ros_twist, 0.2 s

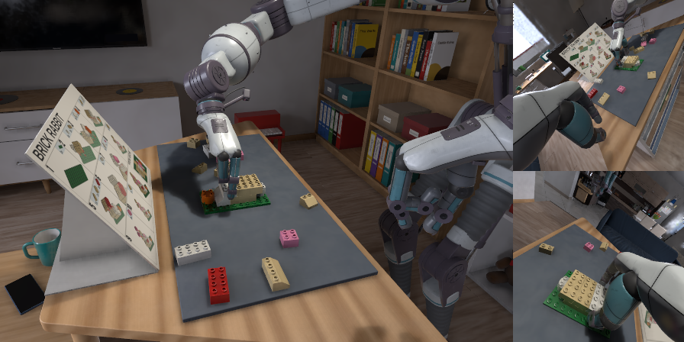R 693 -41 55, 0 2 -100, 6 100 2, 37, tips 21 17 153, 21 94 154, 9 55 79. L 508 353 178, 0 0 -100, -85 53 0, 3, tips 21 -41 153, 24 -75 155, 9 -54 93. Camera 864 662 471, -29 -84 -47, -95 32 1

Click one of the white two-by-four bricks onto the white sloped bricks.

right_twist: {linear: {x: -0.005, y: 0.001, z: -0.002}, angular: {x: 0.00, y: 0.00, z: 0.00}}
right_gripper: {position: 0.022}
right_thumb: {thumb_x: 0.000, thumb_y: 0.000, thumb_z: 0.000}
right_index: {index_x: 0.000, index_y: 0.000, index_z: 0.000}
right_middle: {middle_x: 0.000, middle_y: 0.000, middle_z: 0.000}
left_twist: {linear: {x: 0.000, y: 0.000, z: 0.000}, angular: {x: 0.00, y: 0.00, z: 0.00}}
left_gripper: {position: 0.003}
left_thumb: {thumb_x: 0.000, thumb_y: 0.000, thumb_z: 0.000}
left_index: {index_x: 0.000, index_y: 0.000, index_z: 0.000}
left_middle: {middle_x: 0.000, middle_y: 0.000, middle_z: 0.000}
